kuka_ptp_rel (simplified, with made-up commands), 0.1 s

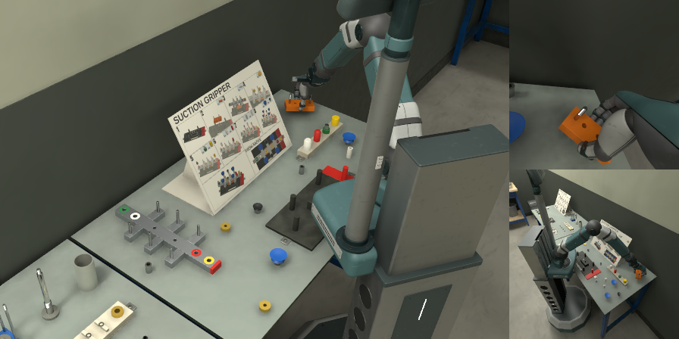R joints 2 41 97 4 12, 696 1 862, 2 12 -99, 98 -20 0, 38, tips 15 19 124, 21 73 125, 4 73 125. Torso joints 593. Base. Camera -862 726 1906, 74 -27 -62, -31 -95 5

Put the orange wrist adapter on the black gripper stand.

PTP_REL {A1 0.52, A2 -2.99, A3 2.77, A4 0.21, A5 -0.09}
GRIP(23.6)
